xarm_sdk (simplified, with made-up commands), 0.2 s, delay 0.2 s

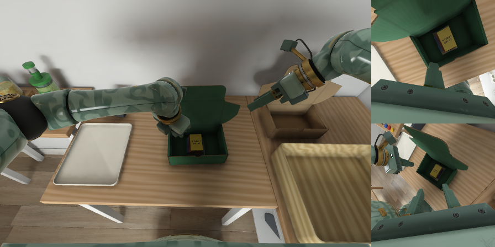R 453 -201 318, 15 56 -81, 72 -62 -30, 45. L 448 35 180, 18 -8 -98, -62 -79 -5, 0. Base. Head 0 52. Camera 115 0 653, 62 0 -78, 0 -100 0
right.set_servo_cartesian([452.9, -200.5, 317.9, -159.9, -30.2, 38.9])
right.set_gripper_position(346)
left.set_servo_cartesian([447.6, 34.9, 180.3, -177.0, -11.1, -38.7])
left.set_gripper_position(0)
base.move(0.0, 0.0, 0.0)
head.move(0.0, 51.7)

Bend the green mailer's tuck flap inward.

right.set_servo_cartesian([478.9, -170.8, 324.3, -169.6, -41.5, 66.9])
left.set_servo_cartesian([426.5, 73.1, 152.9, -172.5, -14.1, -65.2])
head.move(-0.1, 51.7)
